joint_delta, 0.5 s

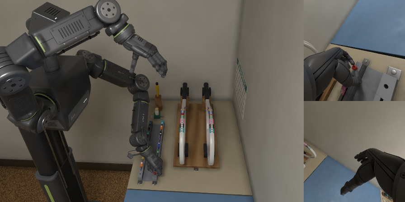R joints 161 31 -125 90 -60 76 -133, 484 -144 722, 0 0 -100, 100 0 0, 81, tips 13 -10 103, 18 89 104, 3 90 105, -11 90 102, -24 88 86. L joints 52 29 -111 94 3 -47 87, 413 47 33, 0 0 -100, -90 43 0, 11, tips 14 -22 90, 14 -55 92, 5 -36 62, -8 -34 56, -18 -33 50. Torso joints 892. Base. Camera 683 -836 1097, -23 80 -56, 97 22 -8

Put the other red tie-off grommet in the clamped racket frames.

L502498501497503502498493t500494500i501505500m499500500r500501500l500500499 B500500500
